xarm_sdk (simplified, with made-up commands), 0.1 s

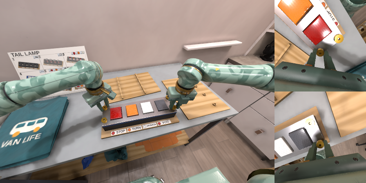R 410 -274 877, 0 0 -100, -21 -98 0, 24. L 495 77 879, 0 0 -100, -56 83 0, 24. Base. Head -14 46. Camera 190 -20 1269, 68 -17 -72, -25 -97 0
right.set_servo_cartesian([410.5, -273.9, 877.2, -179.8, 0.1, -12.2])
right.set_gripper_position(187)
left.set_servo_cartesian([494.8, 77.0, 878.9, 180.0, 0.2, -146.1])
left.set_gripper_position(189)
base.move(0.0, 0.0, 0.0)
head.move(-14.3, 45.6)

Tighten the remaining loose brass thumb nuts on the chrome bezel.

right.set_servo_cartesian([410.9, -274.9, 876.9, -180.3, 0.1, -39.2])
right.set_gripper_position(110)
left.set_servo_cartesian([495.3, 77.0, 879.6, 180.0, 0.2, -173.6])
left.set_gripper_position(106)
base.move(0.0, -0.1, 0.0)
